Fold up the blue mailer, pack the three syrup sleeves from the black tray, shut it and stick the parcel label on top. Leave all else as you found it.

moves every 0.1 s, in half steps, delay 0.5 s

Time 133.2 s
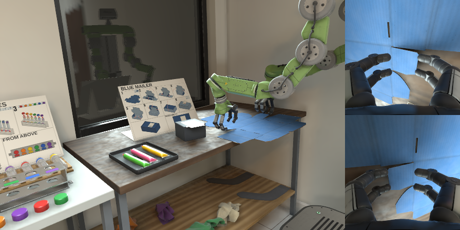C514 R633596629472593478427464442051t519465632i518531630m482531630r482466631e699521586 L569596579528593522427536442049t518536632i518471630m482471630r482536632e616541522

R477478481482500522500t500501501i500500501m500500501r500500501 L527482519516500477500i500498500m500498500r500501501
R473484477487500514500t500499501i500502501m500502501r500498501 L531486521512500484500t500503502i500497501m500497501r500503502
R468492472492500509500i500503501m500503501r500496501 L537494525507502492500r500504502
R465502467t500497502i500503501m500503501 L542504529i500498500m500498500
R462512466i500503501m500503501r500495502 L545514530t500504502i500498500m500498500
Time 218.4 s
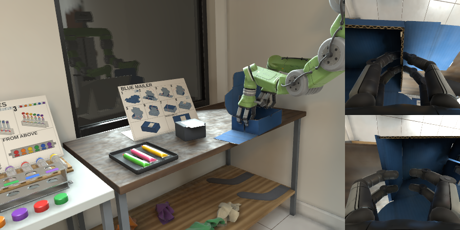C514 R625584600477597489431476432019t518486623i518521630m482521631r482483628e682519544 L586590563490599512428501431000t517504644i518491645m482493644r482507644e617532484

Rt500490505r500502498
R505520497
Rt500492503
Rt500492502
Rt500493502
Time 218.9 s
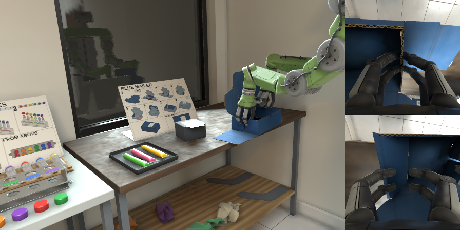C514 R624582601478597490430477432026t519479633i518521630m482521631r482477633e681519544 L586590564490599511428500431000t517504645i518491645m482493644r482507644e617532484

Rt500494502
Rt500494502
R505518497496500505500t500490502i500504500m500504500r500496500
R508514498489498513500t499482502i500509500m500510500r500490500 L501508502
R514508501483498523500t499475505i500514505m500515505r500485505 L501512502
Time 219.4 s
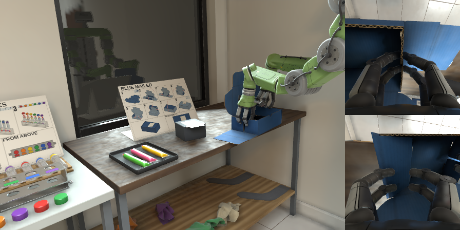C514 R624582601478597490430477432027t519478633i518521630m482521631r482479631e681518544 L586590564490599511428500431000t517504645i518491645m482493644r482507644e617532484

R522504506479498528500t499470510i500516510m500516510r500484510 L500514500
R526500513477496529500t500472510m500511509r500489509 L500516500
R534500520479496528500 L500516500500500500500
R539506524481496527500t500479505i500501502r500498502
R544512528483496526500t500487502
R547514530484496525500t500493500
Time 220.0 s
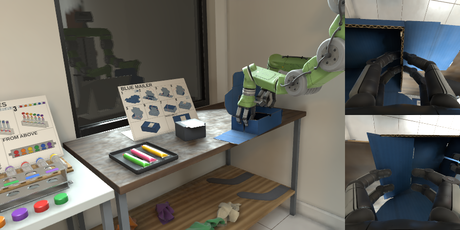C514 R625581601471594485433469433043t518469631i518528631m482529632r482471632e683518546 L586591564490599511428500431000t517504645i518491645m482493644r482507644e617532484

R549510537486498524500t500507497
R548510535490498519500t500511498
R537522527492498514500t500512500
R523530517493498508500t500508502
R508526507494498506500
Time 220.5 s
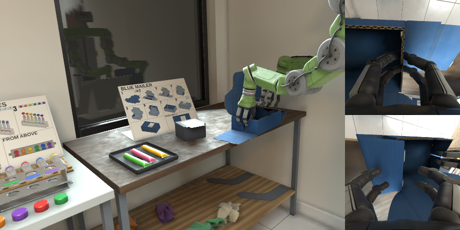C514 R632578607452582470444445438078t518446641i518540641m482540641r482460641e689516555 L586591564490599512428500431000t517505645i518491645m482493644r482507644e617532484

R500518500
R498510497498500501500e499512503 Le500500500
R498506497
hold
hold
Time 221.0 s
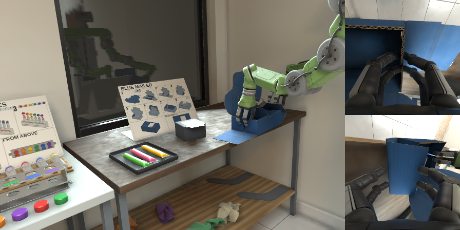C514 R642583614441570461456431443065t518458639i518539641m482540641r482460641e695512568 L586591564490599512428500431000t517505645i518491644m482493644r482507644e617532484

hold
hold
hold
R497502499
hold
R500500500
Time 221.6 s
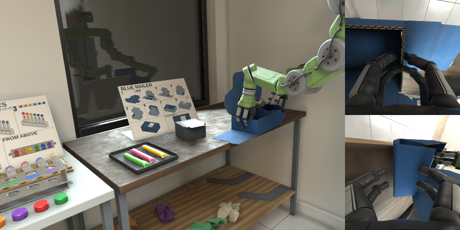C514 R642585614440568459457429444064t518460640i518540641m482540641r482460641e695513570 L586591564490599512428500431000t517505645i518491644m482493644r482507644e617532484

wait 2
R493504492497500502500
R486508487496500505500
R479504480496500505500
R474498475
R471492473498500501500
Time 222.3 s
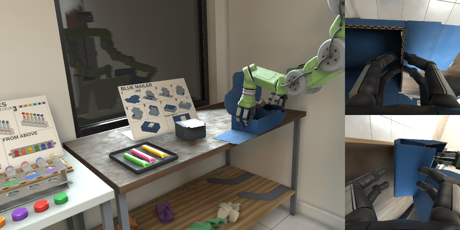C514 R642586614440568459457429444064t518460640i518540641m482540641r482460641e695513570 L586591564490599512428500431000t517505645i518491644m482493644r482507644e617532484

R470488471
R472488475499500498500
R473490476498500497500r500501500
R475490480499500494500
R478492482500500493500
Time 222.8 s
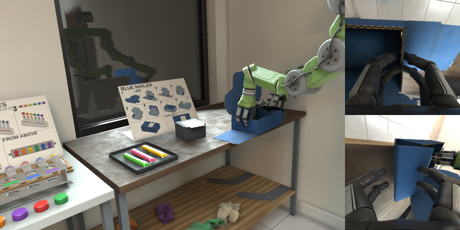C514 R639586611438566457459426446064t518460640i518540641m482540641r482460641e694515569 L586591564490599511428500431000t517505645i518491644m482493644r482507644e617532484

R482494485502502492500
R483496487503502489500
R485500490507502484500t501501500r500502499
R488502491511502482500 L501516497
R492502493
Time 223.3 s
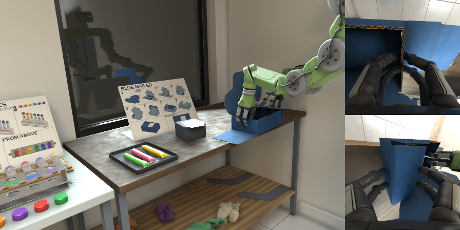C514 R632583605440567457457427447064t518460640i518540641m482540641r482459641e691517562 L586591564490599512428500431000t517505645i518491644m482493644r482507644e617532484

R495502496502500496500t500502500r500503500
hold
Rt500503500
R499502498501500497500t500502500i500497496m500497496r500502500
R494510497508500486500t500501500i500495493m500495493r500501500
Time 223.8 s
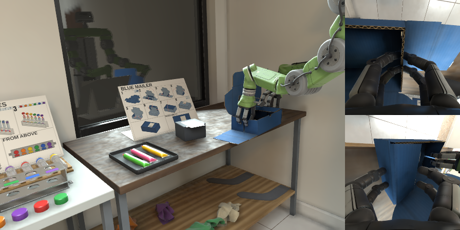C514 R629583602447576462448435444064t519459641i518540641m482540641r482460640e689518556 L586591564489599512428500431000t517505645i518491644m482493644r482507644e617532484

R489520497517502477500m500495493
R488528495523502471500i500496493m500495493
R491534496525502472500i500496496m500495496
R493538500525504472500i500499499m500495497
R496540500525504472500i500501502m500496499
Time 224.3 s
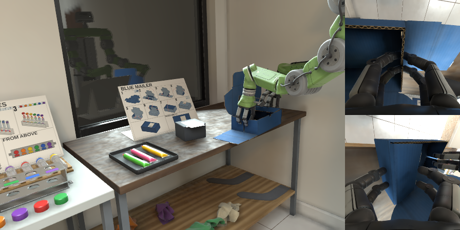C514 R628584602449578463446438443063t519460641i518539640m482539640r482460640e688519555 L586591564489599512428500431000t517505645i518491644m482493644r482507644e617532484

R497538502525502474500m500495500
R501536502523502475500t500507497i500493498m500495499r500508499
R502530503520502479500t500508496i500492497m500495499
R502526503518502483500t500507495i500493496m500496498r500508498
R501520502514502485500t500504496i500496498m500496499r500505497
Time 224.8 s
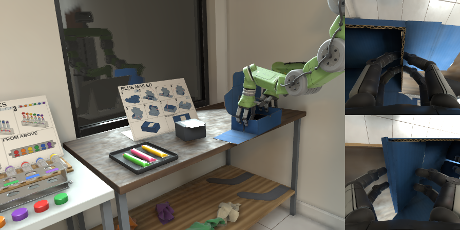C514 R627591602469593480433463435056t519461641i518532631m482531631r482461640e684522549 L586591564490599512428501431000t517505645i518491644m482493644r482507644e617532484

R501514502512502489500t500502497r500503497
R501506502509500492500t500501498i500498500m500497500r500502497
R503504501506500494500t500501497i500498500m500497500r500501497
Rt500501497i500497500m500496500r500501497
R503502501t500502497r500501497
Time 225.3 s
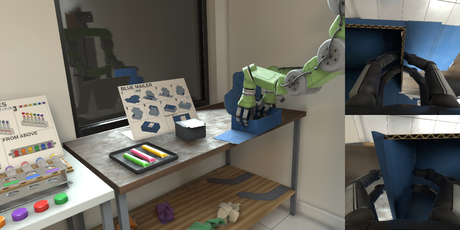C514 R628600603488599498427490432043t519468637i518527630m482525629r482468639e680525543 L586591564490599512428501431000t517505645i518491644m482493644r482507644e617532484

R504502502t500504497i500495499m500494499r500503494
R505502504m500494499r500503495
R505500504t500505499i500493499m500492498r500505496
R505500504t500505499i500494499m500492498r500504498
R505498504t500505500i500494499m500492498r500505499
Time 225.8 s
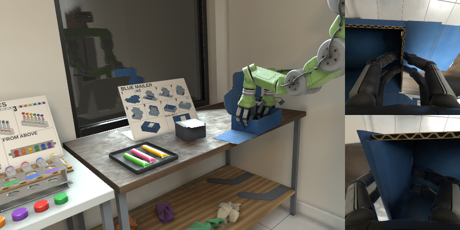C514 R628601604495600506426500432037t519471632i518524629m482523629r482472634e679526541 L586591564490599512428501431000t517505645i518491644m482493644r482507644e617532484

R505500504t500505499i500493498m500491498r500506499
R505500504t500505499i500493498m500491497r500506499
Rt500505499i500493498m500491497r500507499
Rt500506499i500493498m500491497r500507498
R501500502t500506499i500492498m500491497r500507498
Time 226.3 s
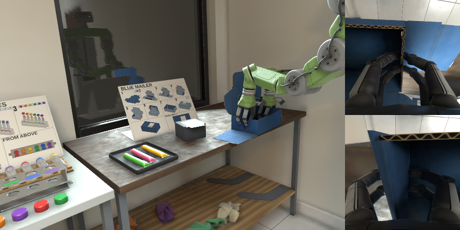C514 R629602605495600505426500432025t519477629i518518628m482517629r482477628e679526542 L586591564490599512428501431000t517505645i518491644m482493644r482507644e617532484

R501502502t500506499i500492498m500490496r500507498
Rt500506498i500492497m500489495r500508497
Rt500506498i500491496m500488494r500509497
Rt500507497i500490495m500487493r500510496
Rt500507496i500489494m500486492r500511495
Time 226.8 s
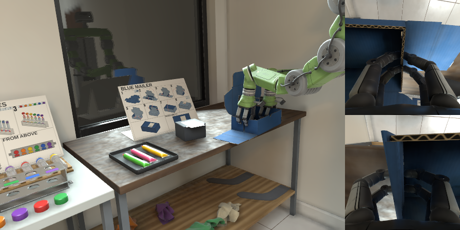C514 R630602606495600505427500432009t519484628i518509627m482508627r482485627e679526542 L586591564490599512428501431000t517505645i518491644m482493644r482507644e617532484

Ri500488493m500486491r500511494
Rt500506497i500491495m500488494r500509496
Rt500502499i500497499m500496498r500503499
Rt500499500i500501500m500501500r500499500
Rt500498500
Rt500498500i500502500m500502500r500498500
Rt500497500i500502500m500502500r500497500
R500502500t500495500i500508500m500508500r500494500
Rt500495501i500512502m500512501r500494502
Ri500513502m500513501r500496502
Ri500510502m500511501
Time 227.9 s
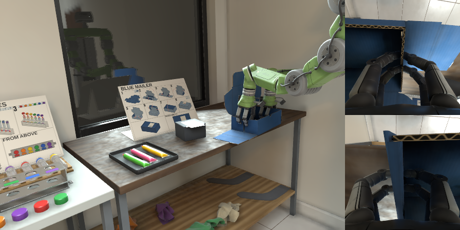C514 R630602606495600506427500432007t519486629i518509628m482509629r482486628e679526542 L586591564490599512428501431000t517505645i518491644m482493644r482507644e617532484

Rt500499501i500507502m500503501
Rm500498501
Ri500501501m500496500
R497496499i500496500
R497494499i500495500m500497500
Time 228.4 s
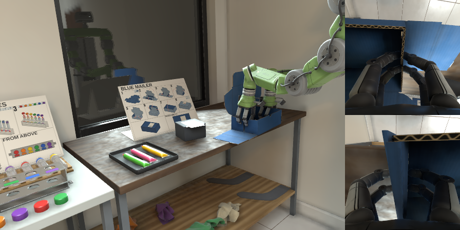C514 R630602606495600505426500432024t519480630i518520629m482520630r482480629e679527542 L586591564490599512428501431000t517505645i518491644m482493644r482507644e617532484

R497492499
R498492497m500497500
R498492497m500498499
R496494498m500498499
R497496499
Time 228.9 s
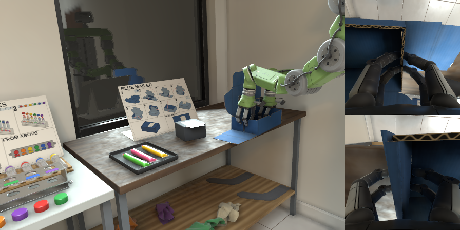C514 R630602606495600505426500432031t519479631i518526631m482523631r482479630e679526542 L586591564490599512428501431000t517505645i518491644m482493644r482507644e617532484

Rm500499499
Ri500499499
hold
R499498498499500503500t500497500i500502500m500503500r500497501
R498488497501500513500t500492501i500508500m500510500r500491501
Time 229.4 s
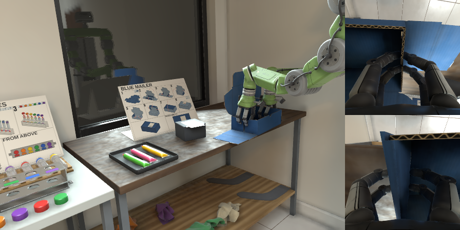C514 R629600605495600505427500432027t519479631i518522631m482520631r482479630e679526542 L586591564490599512428501431000t517505645i518491644m482493644r482507644e617532484

R497476495503498526500t500490500i500510500m500513499r500490500
R498472497503496533500i500508500m500509500r500492500
R496472498501496534500i500506499m500504500
R496472500499494535500
R497474499498492533500i500501500
R497474499498492533500i500499500
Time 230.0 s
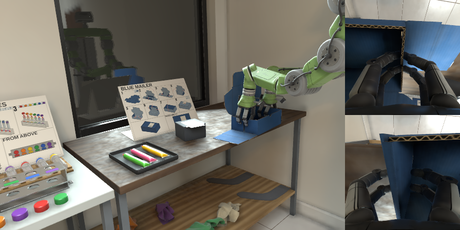C514 R629598605489599506427496432036t519474631i518526631m482525631r482475631e681527541 L586591564490599512428501431000t517505645i518491644m482493644r482507644e617532484

R498476501501490534500
R501478502501490534500
R502480503501490534500
R504482507503488533500
R509484511505488532500
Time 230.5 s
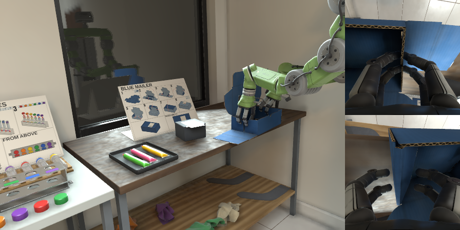C514 R627591605459591505435474428049t519468631i518533630m482532630r482469631e690531535 L586591564490599512428501431000t517505645i518491644m482493644r482507644e617532484

R511486515508488530500
R512490514510490529500
R509494508506494519500
R505498504
hold
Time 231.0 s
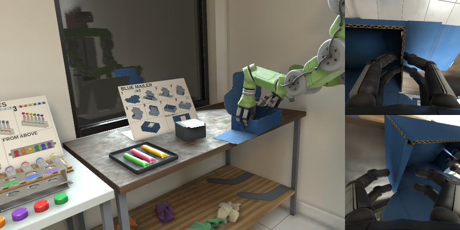C514 R627585606433575501453459422048t519468631i518532630m482532630r482469631e697533534 L586591564490599512428501431000t517505645i518491644m482493644r482507644e617532484

hold
Rt500502504i500493504m500493504r500507504
Rt500519502i500497504m500497504
Rt500518502i500500504m500499504r500509501
Rt500520500i500505504m500505504r500515494
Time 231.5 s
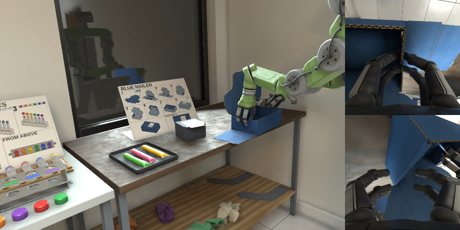C514 R629582608422562500465456418048t519468631i518532630m482532630r482469631e700535535 L586591564490599512428501431000t517505645i518491644m482493644r482507644e617532484

Rt500513500i500505504m500505504r500515494
Rt500508500i500505504m500505504r500514493
Rt499509497i500505503m500505503r500513492
Rt499510493i500505503m500506503r500512491
Rt499510493i500506503m500506503r500512491
Rt500508494i500506503m500506503r500511490
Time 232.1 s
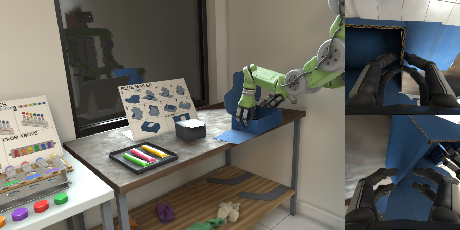C514 R629582608422562500464456418028t519487634i518530635m482530635r482479632e700535535 L586591564490599512428501431000t517505645i518491644m482493644r482507644e617532484

R495500496500500500500t501504495i500506502m500506502r500510489
Rt501500498i500506502m500506502r500509489
Rt500493506i500503503m500503503r500508501
Rt499479510i500505502m500505502r500508493
R498500497t499476512i500506502m500506502r500507492
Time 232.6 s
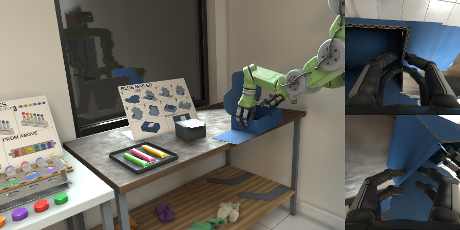C514 R630582609422563500464456418025t518498630i518539641m482539641r482499620e700535535 L586591564490599512428501431000t517505645i518492644m482493644r482507644e617532484

Rt499478508i500507501m500507501r500507488
Rt500502503i500507501m500507501r500507491
Rt501514499i500507501m500507501
Rt501517498r500503497
Rt501511498
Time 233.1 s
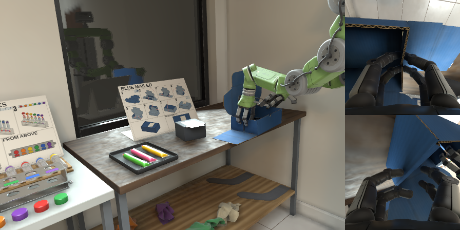C514 R629582608422563500465456418039t518492633i518546645m482546645r482513611e700535535 L586591564490599512428501431000t517505645i518492644m482493644r482507644e617532484

Rt500507497
Rt500507495
Rt500505496
Rt500503496
hold
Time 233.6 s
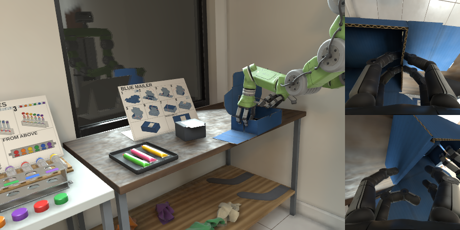C514 R629582608422562500465456418054t518487639i518557647m482557647r482521598e700535535 L586591564490599512428501431000t517505645i518492644m482493644r482507644e617532484

R496500498499500498500t500500497
R496504500499504491500t500499497
R495506503500510484500
R492510502503514477500t500502497
R489512502504516475500t500503499
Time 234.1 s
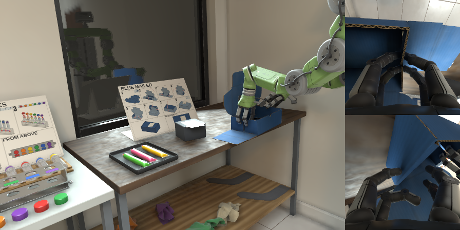C514 R629582608422563500464456418050t518492636i518558647m482558647r482522597e700535535 L586591564490599512428501431000t517505645i518492644m482493644r482507644e617532484

R488514500506516474500t500503502
R488514500507516473500t500505501
R487512498508514477500t500507498
R489510497506512483500t500509494
R490508494505508488500
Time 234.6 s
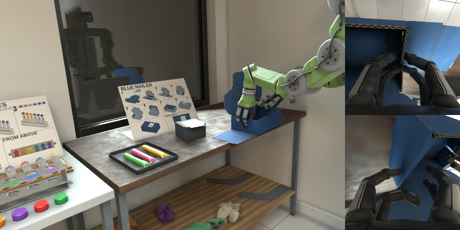C514 R628584609431572506454462420050t518492632i518558647m482558647r482522597e698535534 L586591564490599512428501431000t517505645i518492644m482493644r482507644e617532484

R493506492t500506495
R494504494501502497500t500504495
Rt501502496
Rt501501496
Rt500501497
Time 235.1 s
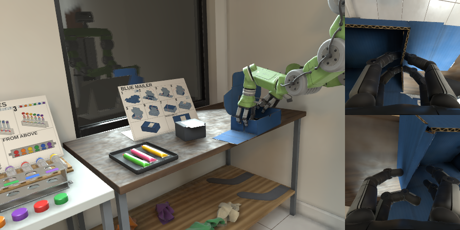C514 R628587611447583518438477425046t518495631i518558647m482558647r482522597e695534531 L586591565489599512428500431000t517505645i518492644m482493644r482507644e617532484

R497500495t500493499
Rt499486503
Rt499486503
Rt500491505
Rt500499504
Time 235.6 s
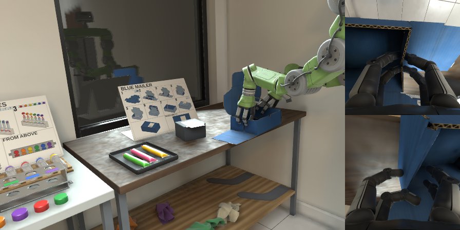C514 R627588610449584520437479426047t519495628i518558647m482558647r482522597e695534530 L586591564489599512428500431000t517505645i518492644m482493644r482507644e617532484

Rt500503504
hold
hold
hold
hold
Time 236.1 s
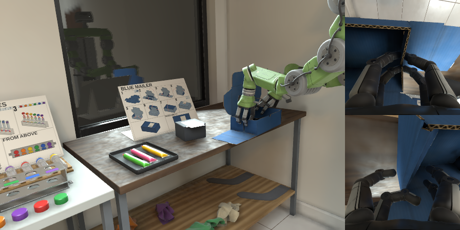C514 R627588610449584519436479426061t518480632i518558647m482558647r482522597e695534530 L586591564490599512428501431000t517505645i518492644m482493644r482507644e617532484

R500500496504504495500
R499500494507510492500
R498500492510510490500
R497500495510510490500
R495502496510508490500
R495502496508508491500
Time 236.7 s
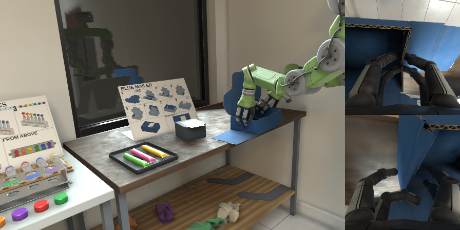C514 R627588610450584520436479426058t518484635i518558647m482558647r482522597e695534530 L586591564490599512428501431000t517505645i518492644m482493644r482507644e617532484

R496502498507506492500
R499500498506506494500
R499500498
hold
hold
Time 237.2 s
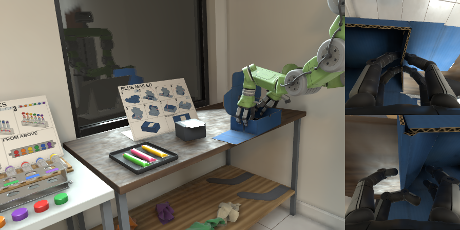C514 R626588609460586531429492430058t518484635i518558647m482558647r482522597e695535526 L586591564490599512428501431000t517505645i518492644m482493644r482507644e617532484

Ri500484501
Ri500481501
Ri500481501
Ri500481499
Ri500481498
Rt500500501i500481497
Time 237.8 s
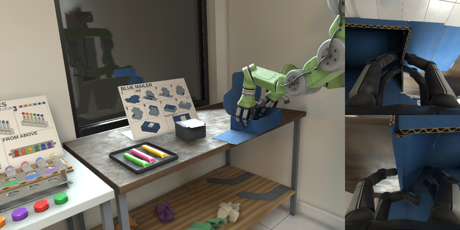C514 R626588609464586535426496433058t518484635i518557647m482558647r482522597e694536524 L586591564490599512428501431000t517505645i518492644m482493644r482507644e617532484

Ri500482496
Rt500499502i500482496
Ri500482495
Ri500483494
Rt500499501i500484494
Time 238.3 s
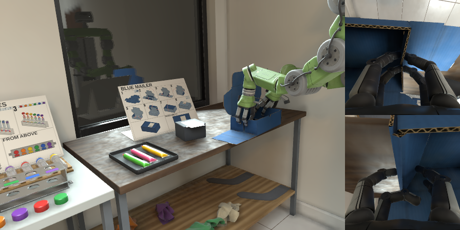C514 R626588608463586535426496433033t518484635i518533647m482558647r482522597e694536524 L586591564490599512428501431000t517505645i518492644m482493644r482507644e617532484

Rt500499501i500486495
Rt500499501
Rt500499501i500489496
R501498502501500497500
Rt500500501
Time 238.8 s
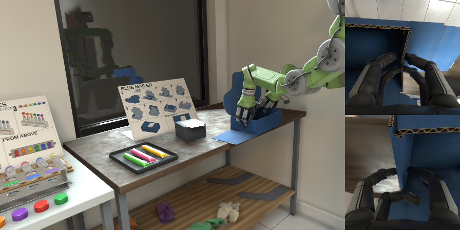C514 R626588608463586535426496433017t518483637i518516643m482558647r482522597e694536524 L586591564490599512428501431000t517505645i518492644m482493644r482507644e617532484

R500500500502500499500
R500500500503500498500
hold
R500502500
hold
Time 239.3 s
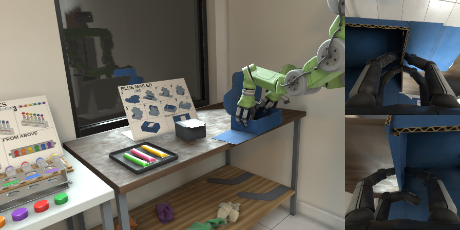C514 R626589608464587535426497433012t518482638i518510642m482558647r482522597e694536524 L586591564490599512428501431000t517505645i518492644m482493644r482507644e617532484

Rt501501499
Rt501501497
Rt501499497
Rt500497497
Rt500498497
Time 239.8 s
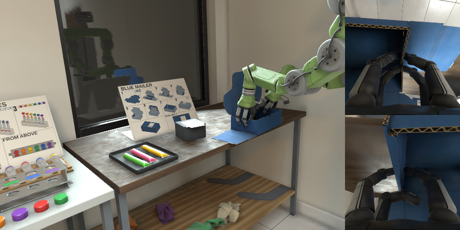C514 R626589608465586536426498433011t518482639i518509642m482558647r482522597e694536524 L586591564490599512428501431000t517505645i518492644m482493644r482507644e617532484

Rt499504499i500491500
Rt500505502i500484491
Ri500485491
Rt500506502
Rt499510498
Rt499513495
